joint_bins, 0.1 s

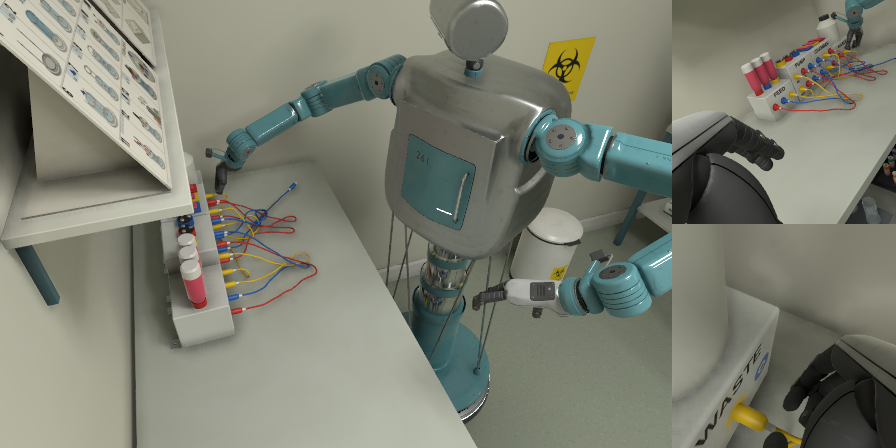R joints 3 62 -8 82 33 -69 130, 406 -632 62, 48 7 -88, -38 -89 -27, 12, tips 17 28 106, 17 67 108, 6 43 74. L joints 55 104 -70 122 142 -48 -56, 292 327 249, -17 -34 -93, -64 76 -15, 96, tips 15 12 123, 21 -106 124, 4 -106 125. Torso joints 373. Base. Camera 954 572 978, -51 -58 -64, -75 66 0

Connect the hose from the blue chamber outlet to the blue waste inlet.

101 120 152 150 106 128 148 33 128 128 128 128 128 128 128 128 128 128 128 128 128 128 128 128 255 128 128 128 128 128 128 128 128 128 127 128 128 128
